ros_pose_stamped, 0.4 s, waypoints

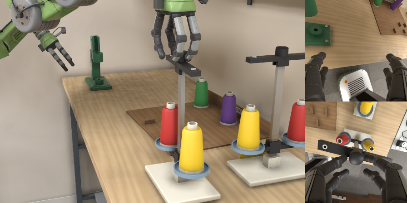R 347 -675 339, 0 0 -100, 6 -100 0, 37, tips 18 -27 147, 18 26 146, -18 24 146, -18 -24 146. L 346 198 147, 45 -47 -76, -32 -88 35, 126, tips 18 74 147, 18 -74 147, -18 -74 147, -18 74 147. Base. Camera -117 -1440 516, 45 84 -31, 88 -47 -1
right_pose: {position: {x: 0.3475, y: -0.6754, z: 0.3385}, orientation: {x: -1.000, y: -0.030, z: 0.001, w: 0.000}}
right_gripper: {position: 0.0369}
right_thumb: {thumb_x: 0.0180, thumb_y: -0.0265, thumb_z: 0.1469}
right_index: {index_x: 0.0184, index_y: 0.0264, index_z: 0.1461}
right_middle: {middle_x: -0.0184, middle_y: 0.0242, middle_z: 0.1460}
right_ring: {ring_x: -0.0184, ring_y: -0.0242, ring_z: 0.1458}
left_pose: {position: {x: 0.3455, y: 0.1984, z: 0.1467}, orientation: {x: 0.930, y: -0.110, z: 0.270, w: 0.222}}
left_gripper: {position: 0.1261}
left_thumb: {thumb_x: 0.0184, thumb_y: 0.0740, thumb_z: 0.1466}
left_index: {index_x: 0.0184, index_y: -0.0741, index_z: 0.1465}
left_middle: {middle_x: -0.0184, middle_y: -0.0741, middle_z: 0.1465}
left_ring: {ring_x: -0.0184, ring_y: 0.0741, ring_z: 0.1465}
base: {forward: 0.0000, left: 0.0000, turn_left: 0.000}

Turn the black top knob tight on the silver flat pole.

right_pose: {position: {x: 0.3557, y: -0.6891, z: 0.3388}, orientation: {x: -0.885, y: -0.465, z: 0.001, w: -0.003}}
right_thumb: {thumb_x: 0.0180, thumb_y: -0.0263, thumb_z: 0.1470}
right_index: {index_x: 0.0184, index_y: 0.0264, index_z: 0.1471}
right_middle: {middle_x: -0.0184, middle_y: 0.0250, middle_z: 0.1462}
right_ring: {ring_x: -0.0184, ring_y: -0.0251, ring_z: 0.1461}
left_pose: {position: {x: 0.3457, y: 0.1985, z: 0.1468}, orientation: {x: 0.930, y: -0.110, z: 0.270, w: 0.223}}
base: {forward: -0.0001, left: -0.0001, turn_left: 0.000}
